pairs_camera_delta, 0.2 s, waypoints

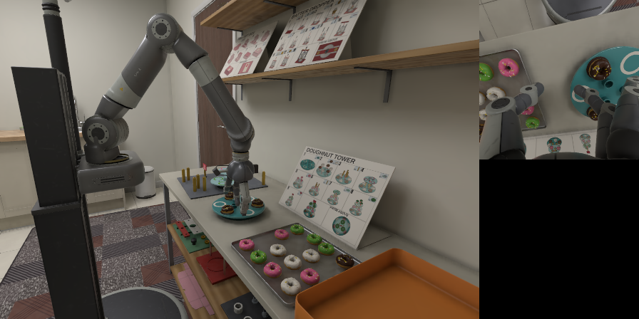R 3 169 934, 0 97 25, -26 -24 94, 57, tips 0 -41 176, 30 122 160, 0 39 178, -30 125 157. Base. Camera 1246, 0 -97 -24

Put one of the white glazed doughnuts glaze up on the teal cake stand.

position x=+29 y=+10 z=-41 rotation rx=-0.2 ry=+6.6 rz=+1.5 grip=+1 thumb thumb_x=+0 thumb_y=+0 thumb_z=+0 index index_x=+0 index_y=+3 index_z=-3 middle middle_x=+0 middle_y=+0 middle_z=+0 ring ring_x=+0 ring_y=+1 ring_z=+0 | base forward=+0 left=+0 turn_left=+0.0
